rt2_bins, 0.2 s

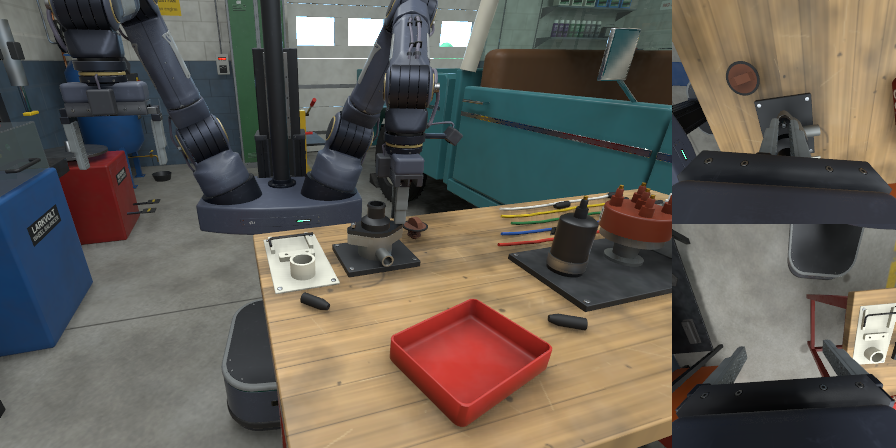R 446 -242 1037, 0 0 -100, -16 99 0, 110. L 478 233 925, 0 0 -100, 100 -7 0, 15. Base. Camera 1081 47 1187, -91 10 -41, 11 99 0

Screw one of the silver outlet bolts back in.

0 128 128 128 128 128 128 1 128 129 130 128 128 219 221 128 128 128
